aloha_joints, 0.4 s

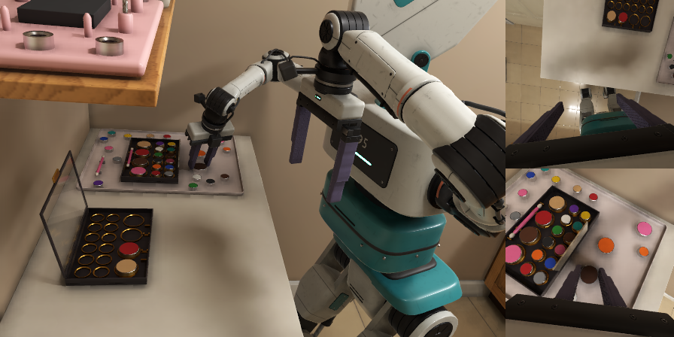R joints 117 90 -126 129 -115 95 122, 325 -478 25, 5 -39 -92, -99 -13 0, 42. L joints 126 25 -79 109 -50 101 -89, 291 64 293, 0 0 -100, 0 -100 0, 128. Torso joints 302. Base. Camera 713 643 683, -40 -78 -49, -91 40 11
[2.200, 0.441, -1.387, 1.904, -0.870, 1.771, -1.549, 1.00, 2.045, 1.575, -2.207, 2.251, -2.014, 1.659, 2.135, 0.33, 0.302, 0.000, 0.000, 0.000]

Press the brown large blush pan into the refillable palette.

[2.200, 0.441, -1.386, 1.905, -0.870, 1.770, -1.549, 1.00, 2.060, 1.581, -2.181, 2.257, -1.992, 1.690, 2.121, 0.25, 0.302, 0.000, 0.000, 0.000]
